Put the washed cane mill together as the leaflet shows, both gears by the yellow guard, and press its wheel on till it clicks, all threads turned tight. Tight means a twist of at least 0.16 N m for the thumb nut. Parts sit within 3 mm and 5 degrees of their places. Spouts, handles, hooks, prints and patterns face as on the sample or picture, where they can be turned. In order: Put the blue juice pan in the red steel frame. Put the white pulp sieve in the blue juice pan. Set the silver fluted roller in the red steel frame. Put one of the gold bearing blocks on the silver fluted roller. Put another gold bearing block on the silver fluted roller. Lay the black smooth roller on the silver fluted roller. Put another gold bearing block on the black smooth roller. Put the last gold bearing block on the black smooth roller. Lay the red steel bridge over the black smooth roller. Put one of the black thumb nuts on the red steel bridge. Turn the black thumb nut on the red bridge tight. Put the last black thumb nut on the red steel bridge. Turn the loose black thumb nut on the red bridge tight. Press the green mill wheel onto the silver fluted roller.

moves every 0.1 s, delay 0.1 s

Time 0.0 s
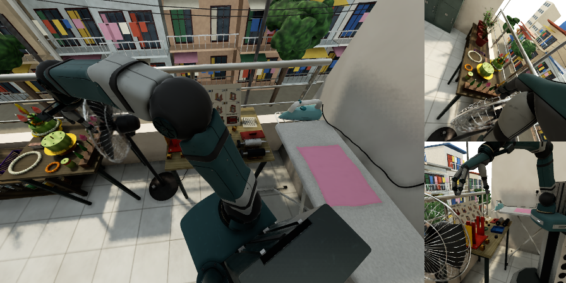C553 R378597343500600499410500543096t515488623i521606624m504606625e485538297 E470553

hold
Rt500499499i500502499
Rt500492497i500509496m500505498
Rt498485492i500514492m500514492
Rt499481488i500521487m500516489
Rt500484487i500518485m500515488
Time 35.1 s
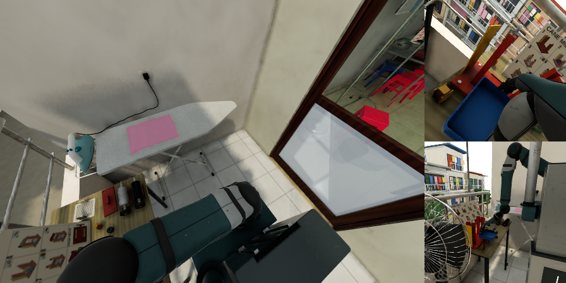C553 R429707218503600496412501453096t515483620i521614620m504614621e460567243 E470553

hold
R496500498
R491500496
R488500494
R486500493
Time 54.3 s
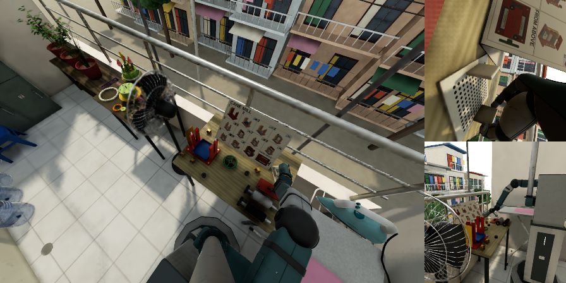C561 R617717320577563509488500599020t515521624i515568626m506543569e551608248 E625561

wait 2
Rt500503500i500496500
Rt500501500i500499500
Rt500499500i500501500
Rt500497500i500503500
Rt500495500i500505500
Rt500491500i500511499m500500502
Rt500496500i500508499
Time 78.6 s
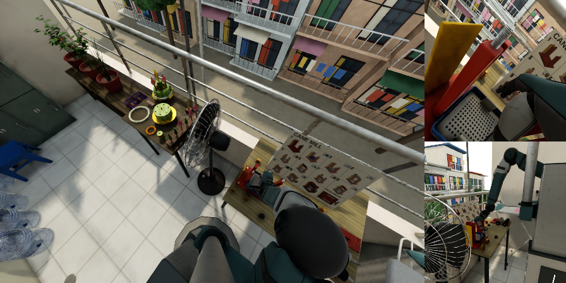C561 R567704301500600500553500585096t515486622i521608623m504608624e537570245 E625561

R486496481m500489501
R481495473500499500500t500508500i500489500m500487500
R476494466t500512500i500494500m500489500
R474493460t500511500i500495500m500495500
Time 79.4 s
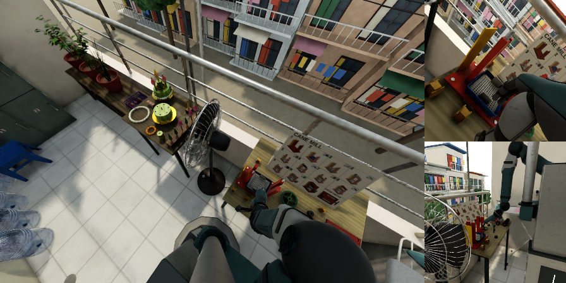C561 R554700272502600498553501585064t515507624i521586625m504586625e536559237 E625561

R534500464492504499500t500501500i501500500
R542500468492505499500i500502500
R546500472493505499500i500501500
R548500475493505499500
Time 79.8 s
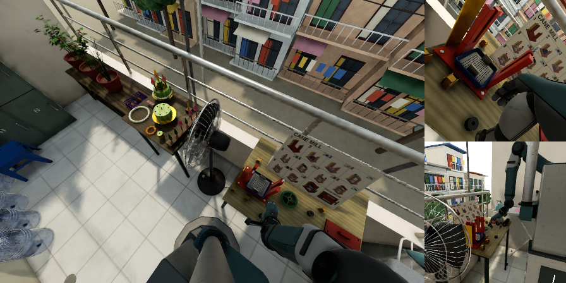C561 R568699257503599487559509580061t515509624i521585625m504585625e545557228 E625561

R549501478494504500500
R550500480494504500500
R551500481495504500500
R551500482495503500500
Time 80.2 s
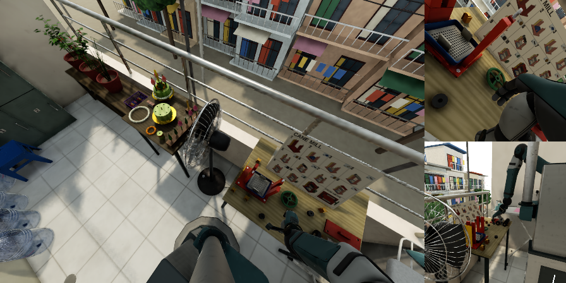C561 R589700248501598478564516575062t515509624i521585625m504585625e553559220 E625561

R551500483495503501500
R551500484496502501500
R551500483496502501500
R550500483496501501500
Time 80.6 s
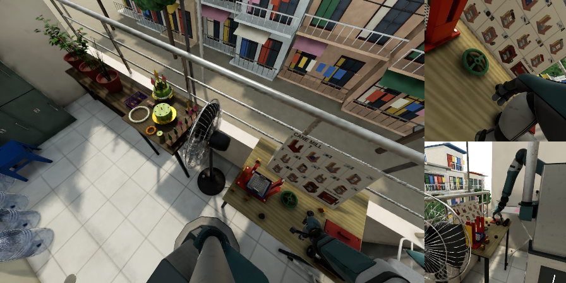C561 R611700241499596471566522572062t515509624i521585625m504585625e561565214 E625561

R549500483496501501500
R549500483497501501500
R550500483497501501500
R548500483497501501500
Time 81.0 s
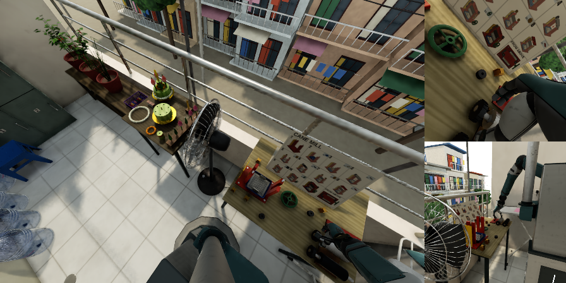C561 R633700234496594466567528569062t515509624i521585625m504585625e569574209 E625561

R541504485
R532509488499501500500
R518511493
R507511497
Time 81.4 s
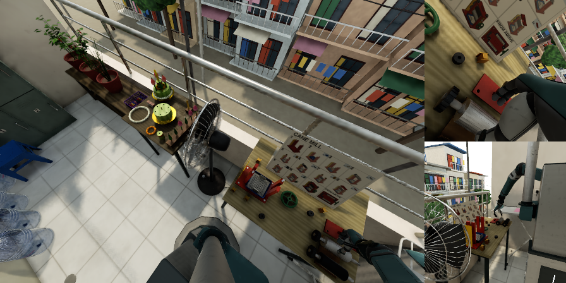C561 R649702228493593463567531567062t515509624i521585625m504585625e575584206 E625561

R501507499
hold
hold
hold
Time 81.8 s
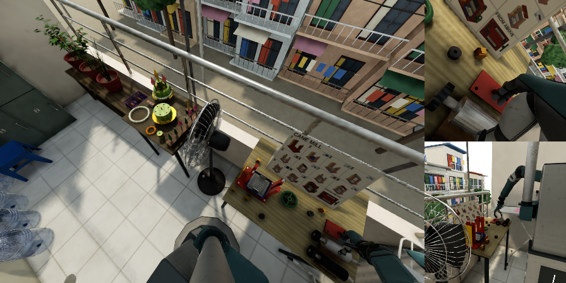C561 R650705228494593463568531567062t515509624i521585625m504585625e575585206 E625561

R499504499t500501500i500499500
R498510497500500500500t500505500i500497500m500498500
R497515495t500501500i500499500m500499500
R497517494t500505500i500496500m500498500
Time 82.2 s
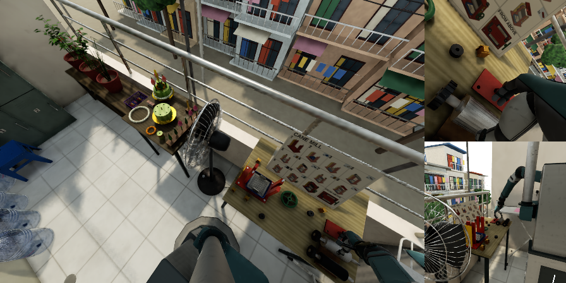C561 R649709227494593463568531567058t515511624i521583625m504584625e576588206 E625561

R497517494500501500500t500499500i500499500m500499500
R497515495
R498512496i500501500
R498509497i500501500
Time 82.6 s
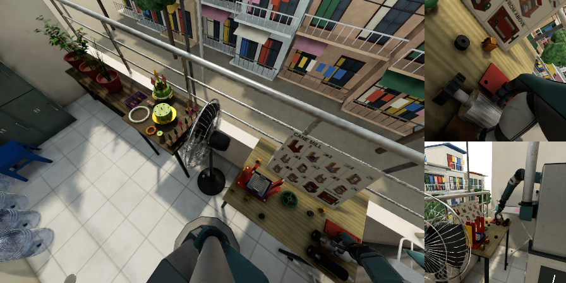C561 R648715225493593463568531566057t515511624i521582625m504583625e577592206 E625561

R499505498
hold
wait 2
Rt500505500i500495500m500495500
hold
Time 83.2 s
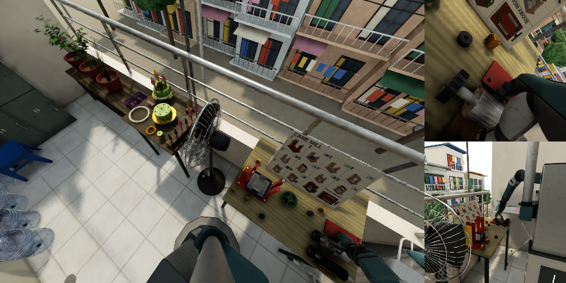C561 R648717224494593463568531566057t515511624i521583625m504583625e577593205 E625561

Rt500505500i500495500m500499500
R499500500t500504500i500495500m500501500
Rt500499500i500499500
Rt501513498i500492499m500494499
Rt502528494i500482497m500489498
Rt503538488i499475493m500485496
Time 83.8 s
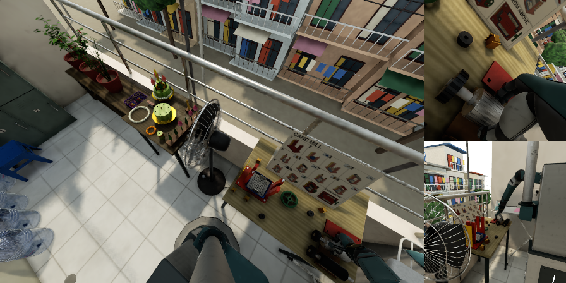C561 R647717224494593463568531566046t515517624i521576625m504580625e577593206 E625561

hold
Rt504538487i499474492m500484496
Ri500474493
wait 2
R500495499
R500490500
R500483500
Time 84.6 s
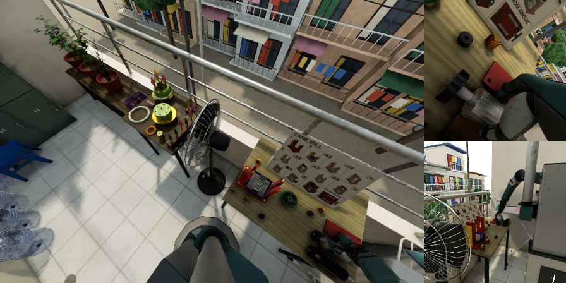C561 R647716224493593463568531566045t516518624i522576625m504579625e577591205 E625561

R500476500
R499470500
R497463502
R492456506501500499500
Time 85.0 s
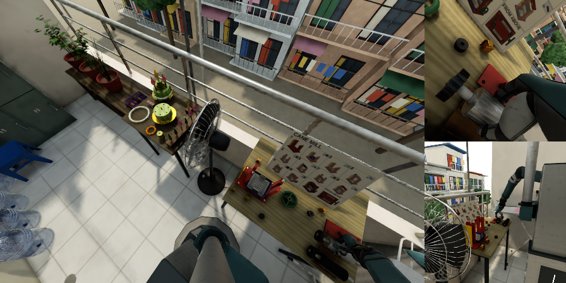C561 R647706224494593463568531566045t516518624i522576625m504579625e574582205 E625561

R486453508
R482450509501500499500
R481448510502500499500
R481447511502500499500
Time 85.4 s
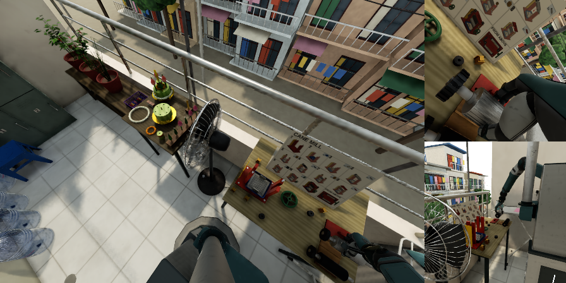C561 R641687228496594465569528567045t516518624i522576625m504579625e565564205 E625561

R481447510
R483452509501500500500
R485458507501500499500
R490470505
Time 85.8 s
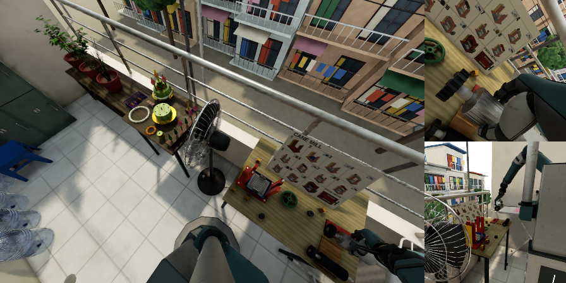C561 R633666232497594467569526568045t516518624i522576625m504579625e553550203 E625561

R494481504
R497491502500500500500
hold
hold
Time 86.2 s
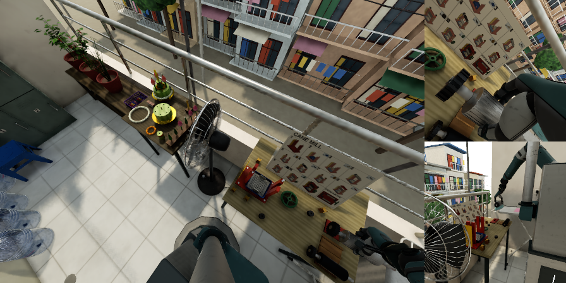C561 R631660233498595468569525568045t516518624i522576625m504579625e550548202 E625561

hold
B498500500
B491500500
B481500500
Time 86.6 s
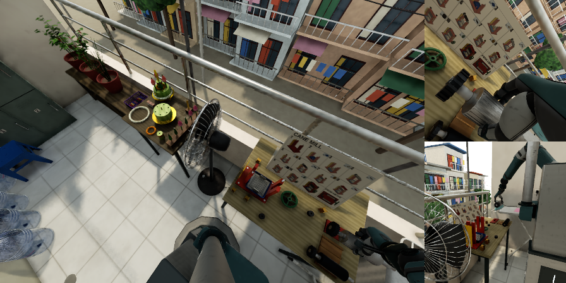C561 R631660233497595468569525568045t516518624i522576625m504579625e549548203 E625561

B470500499
B461500499
B453500499
B446500499
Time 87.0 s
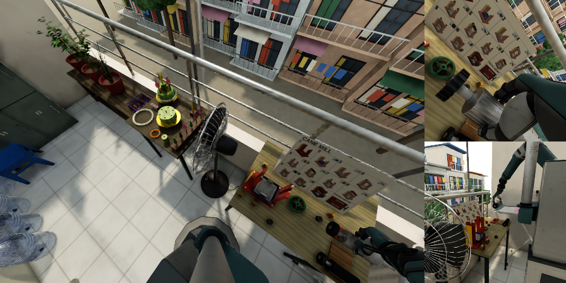C561 R631660233497595468569525568045t516518624i522576625m504579625e550548203 E625561

B440500499
B436500499
B434500498
B432500498
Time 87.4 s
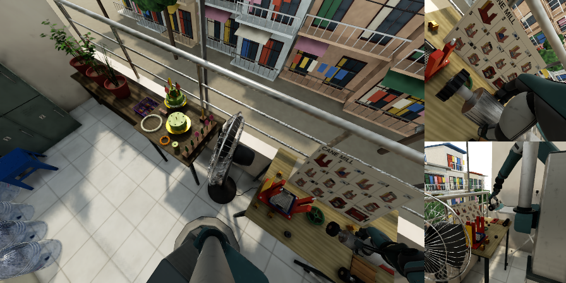C561 R631660233498595468569525568045t516518624i522576625m504579625e550548203 E625561

B432500498
B435500499
B439500499
B443500499
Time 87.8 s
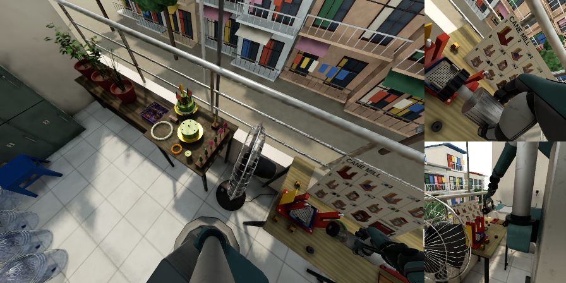C561 R631660233498595468569525568045t516518624i522576625m504579625e550548202 E625561

B449500499
B457500499
B467500499
B476500499
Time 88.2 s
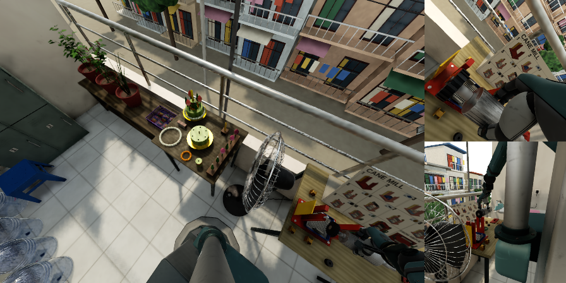C561 R631660233498595468569525568045t516518624i522576625m504579625e551548202 E625561

B486500500
hold
hold
hold
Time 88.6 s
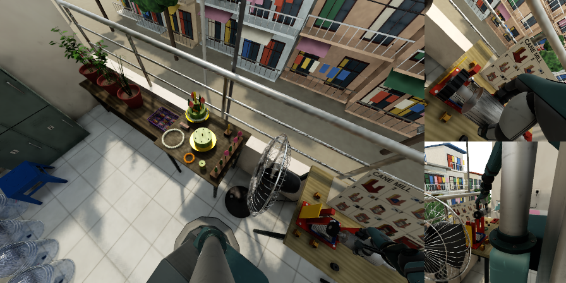C561 R631660233498595468569525568045t516518624i522576625m504579625e550548203 E625561

hold
hold
hold
hold
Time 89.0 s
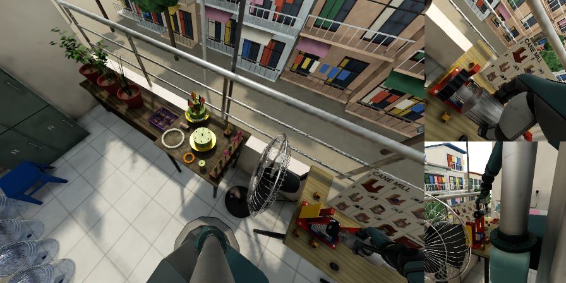C561 R631660233498595468569525568045t516518624i522576625m504579625e550548203 E625561

R502498503
R505498508
R511498514500499500500t501538487i498473492m501485496
R516498520500498500500
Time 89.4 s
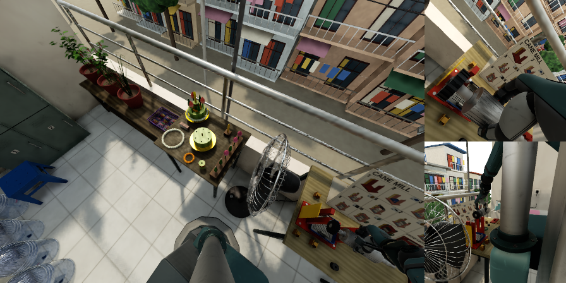C561 R634660236498595468568525569045t516518624i521576625m504579625e552550204 E625561

R520499526501498500500
R521501529501498500500
R516507523
R509513513
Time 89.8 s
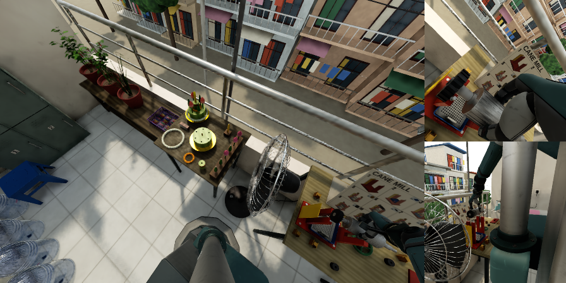C561 R642662247498595468566525571045t515518624i520576625m504579625e558558209 E625561

R502512505
R500508501
R499503500
R499499500
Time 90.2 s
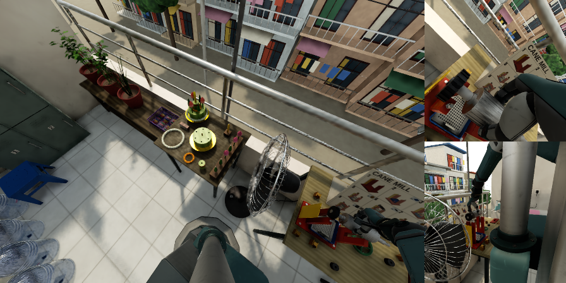C561 R643667248498595469566525571045t515518624i520576625m504579625e560562211 E625561

hold
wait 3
R499496499
hold
hold
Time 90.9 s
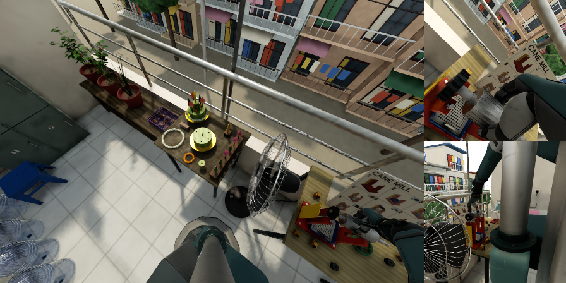C561 R643667248498595469566525571045t515518624i520576625m504579625e560561211 E625561

hold
R500501500
R500504501
R499507501
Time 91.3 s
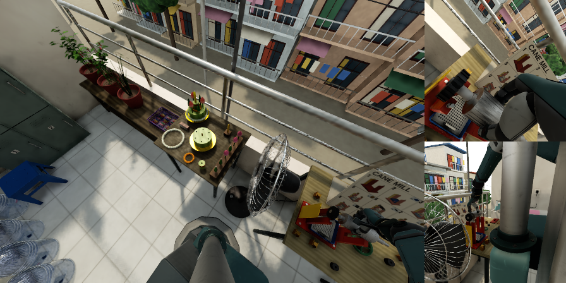C561 R643669248498595469566525571045t515518624i520576625m504579625e560562211 E625561

R499509501
R499509500
R500508500500500500500
R500507500
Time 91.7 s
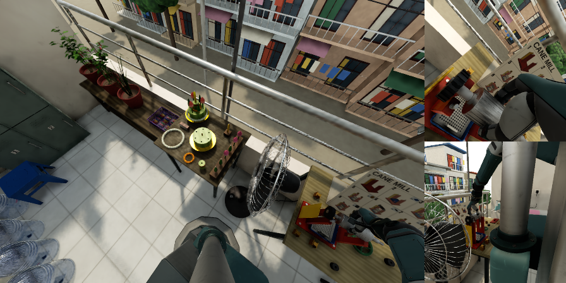C561 R643674249498595469566525571045t515518624i520576625m504579625e562565212 E625561

R499506500
R499504500
R499503500
R499502500
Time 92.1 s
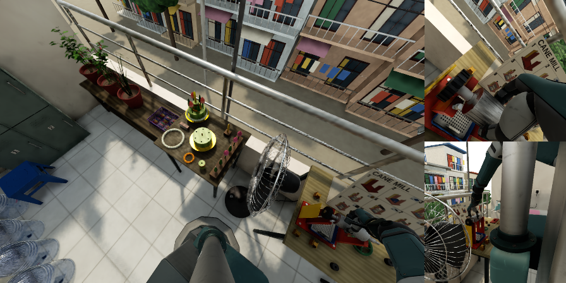C561 R643677249498595469566525571045t515518624i520576625m504579625e563567213 E625561

R499501500
hold
hold
hold
R500502500
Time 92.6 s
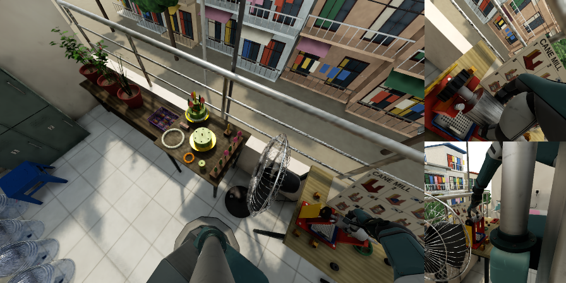C561 R643678249498595469566525571045t515518624i520576625m504579625e563567213 E625561

R500508500500500501500
R499514500
R499519500500500501500
R499521500500500501500
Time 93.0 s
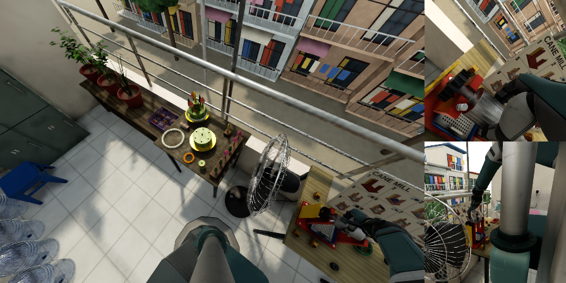C561 R643684249497595468566526570045t515518624i520576625m504579625e565571214 E625561

R499523499500500501500
R500522499500500501500
R500521500500500501500
R499518500500500501500
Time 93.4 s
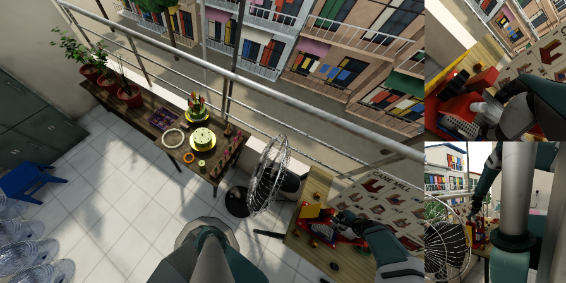C561 R643694249495594468566528570045t515518624i520576625m504579625e569579215 E625561

R499514500
R499509500500500500500
R500506500
R500504500
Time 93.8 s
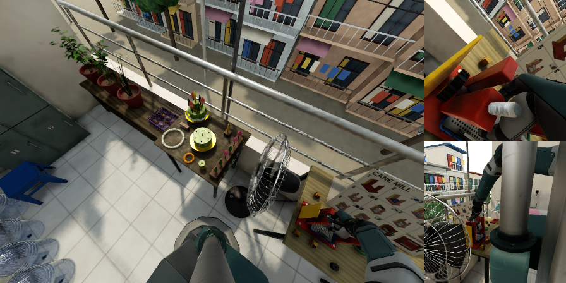C561 R642701249494594467566528570045t515518624i520576625m504579625e570583216 E625561

R500502500
R499499500
hold
hold
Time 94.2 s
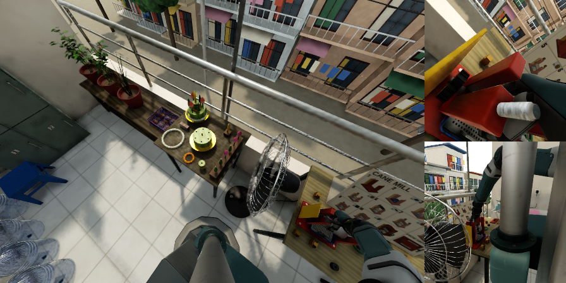C561 R642703249494594467566528570045t515518624i520576625m504579625e571584216 E625561

hold
R500499500t501520496i500486497m500492498
Rt501500500i500499500m500499500
Rt500498500i500502500m500502500
Rt500497500i500504500m500504500
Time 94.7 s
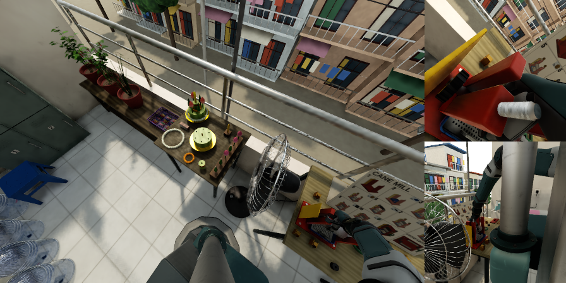C561 R643703249494594467566528570048t516515624i520577625m504580625e571584216 E625561

Rt500490500i500509500m500509500
R499500499i500509500
Rt500495500i501504500m500502500
Rt500501500i501500500m500497500
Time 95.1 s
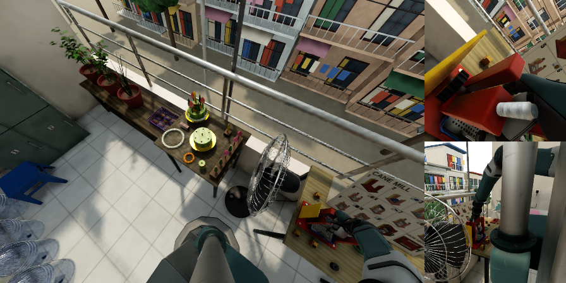C561 R643703249494594467566528570066t515507624i520586625m504588625e571584216 E625561

R500497501
R501493502i500499500
R502487503
R503481505
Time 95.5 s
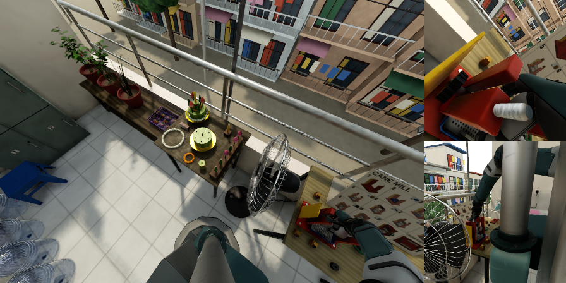C561 R643701249494594467566528570062t515508624i521585625m504585625e570583216 E625561

R503480505
R503484504
R502490502
hold
